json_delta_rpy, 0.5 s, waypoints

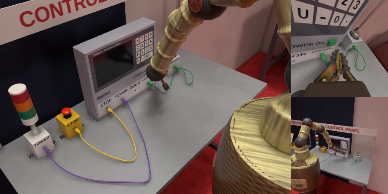R 561 -509 987, 22 -79 -57, -69 -54 48, 0. Base. Camera 213 557 1735, 29 -72 -63, -94 -35 -2

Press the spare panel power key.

{"arm": {"position": {"x": 13.7, "y": -5.0, "z": 0.2}, "rotation": {"roll": 0.6, "pitch": -0.4, "yaw": -0.1}}}
